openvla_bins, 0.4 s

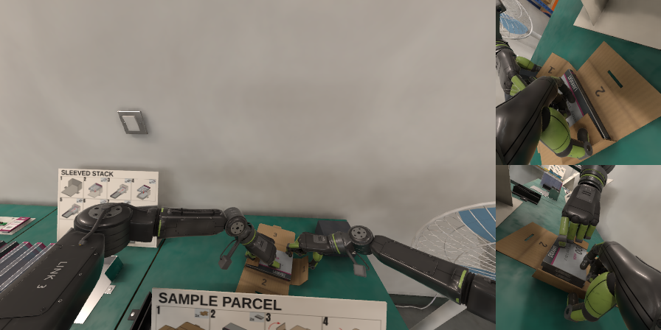R 172 338 589, -40 80 44, -87 -49 10, 27, tips 17 18 110, 16 76 112, 6 44 75, -10 40 66, -22 39 60. L 47 342 587, -2 72 69, -93 -26 24, 29, tips 16 -16 107, 16 -78 107, 6 -43 74, -10 -40 66, -21 -39 60. Base. Camera 620, 0 -86 -50

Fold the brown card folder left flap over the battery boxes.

100 96 127 105 132 125 212 128 106 130 128 142 133 128 128 128 128 128 128 128 128 128 128 128 128 128 128 128 84 127 128 129 128 128 128 128 128 128 128 128 128 128 128 128 128 128 128
